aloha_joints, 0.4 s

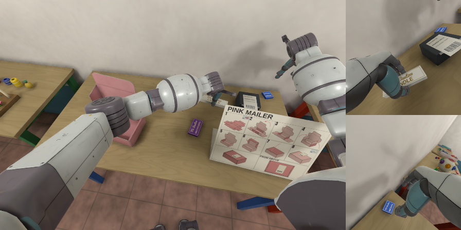R joints 34 50 -7 80 13 -90 86, 671 -752 982, 20 -1 -98, -2 -100 1, 75, tips 22 10 153, 30 106 155, 6 106 155. L joints 68 -3 -86 70 32 -57 54, 657 -354 859, -2 -6 -100, -87 50 -1, 39, tips 21 -27 153, 30 -87 154, 5 -88 154. Torso joints 561. Base. Head -9 54. Camera 110 -12 1532, 58 -9 -81, -16 -99 0
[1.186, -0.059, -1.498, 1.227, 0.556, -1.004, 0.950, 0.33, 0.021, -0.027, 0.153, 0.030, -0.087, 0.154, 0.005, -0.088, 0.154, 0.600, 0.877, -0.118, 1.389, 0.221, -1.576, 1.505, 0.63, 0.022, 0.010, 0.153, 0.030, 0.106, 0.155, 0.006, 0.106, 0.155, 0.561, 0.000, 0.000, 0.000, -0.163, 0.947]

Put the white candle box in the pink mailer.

[1.191, 0.154, -1.490, 1.577, 0.541, -1.141, 1.014, 0.21, 0.023, -0.045, 0.149, 0.030, -0.074, 0.152, 0.006, -0.083, 0.152, 0.598, 0.876, -0.118, 1.389, 0.220, -1.576, 1.506, 0.63, 0.022, 0.010, 0.153, 0.030, 0.106, 0.155, 0.006, 0.106, 0.154, 0.561, 0.000, 0.000, 0.000, -0.163, 0.946]
